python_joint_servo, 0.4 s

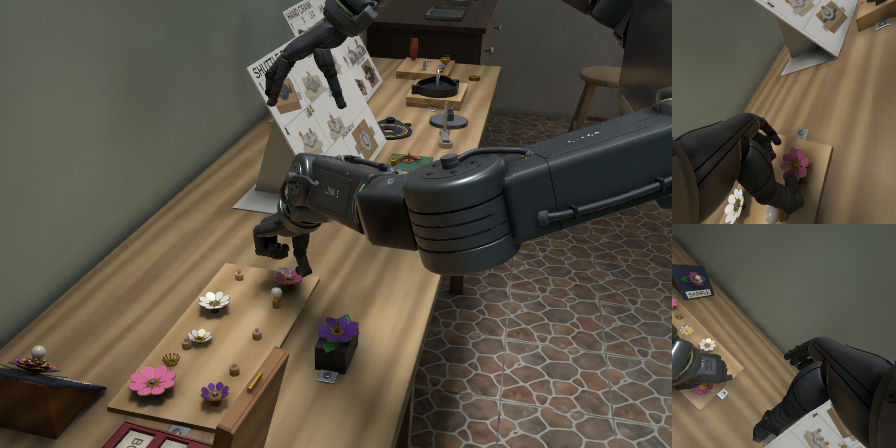R joints 119 26 -111 100 77 -67 78, 566 -57 270, 0 0 -100, 100 0 0, 81, tips 13 -10 103, 18 89 104, 3 90 105, -11 90 102, -24 88 86. L joints 76 27 -97 84 64 -40 23, 581 22 40, 0 -1 -100, -72 69 -1, 28, tips 13 -11 90, 13 -67 91, 5 -36 63, -8 -34 55, -18 -33 50. Torso joints 706. Base. Camera 375 938 582, 13 -88 -45, -99 -15 1
right.servo_j([2.071, 0.463, -1.945, 1.752, 1.346, -1.169, 1.360])
right.gripper.move(0.081)
right.move_thumb(0.013, -0.010, 0.103)
right.move_index(0.018, 0.089, 0.104)
right.move_middle(0.003, 0.090, 0.105)
right.move_ring(-0.011, 0.090, 0.102)
right.move_little(-0.024, 0.088, 0.086)
left.servo_j([1.329, 0.479, -1.689, 1.473, 1.124, -0.701, 0.408])
left.gripper.move(0.028)
left.move_thumb(0.013, -0.011, 0.090)
left.move_index(0.013, -0.067, 0.091)
left.move_middle(0.005, -0.036, 0.063)
left.move_ring(-0.008, -0.034, 0.055)
left.move_little(-0.018, -0.033, 0.050)
torso.move(0.706)
base.move(0.000, 0.000, 0.000)

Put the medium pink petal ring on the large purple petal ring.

left.servo_j([1.305, 0.467, -1.698, 1.441, 1.124, -0.684, 0.381])
left.move_thumb(0.013, -0.011, 0.091)
left.move_index(0.013, -0.068, 0.091)
